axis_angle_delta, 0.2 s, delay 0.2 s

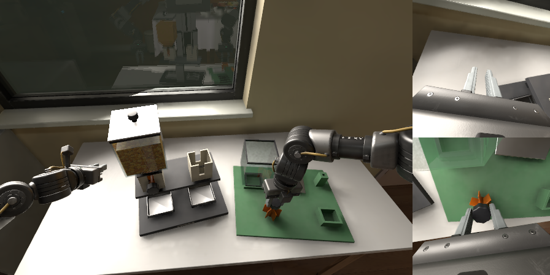R 513 -202 96, 0 -1 -100, 20 -98 1, 37. L 553 440 171, 79 0 -62, 0 -100 0, 20. Base. Camera 133 8 757, 72 7 -69, 9 -100 0

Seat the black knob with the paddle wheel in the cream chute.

right position: -0.3 0.9 5.2; rotation: 0.84 -0.42 0.34 6.5; gripper: 2.7
left position: 0.0 0.0 0.0; rotation: -0.03 -1.00 0.01 0.1; gripper: 2.0
base: 0.0 0.0 0.0
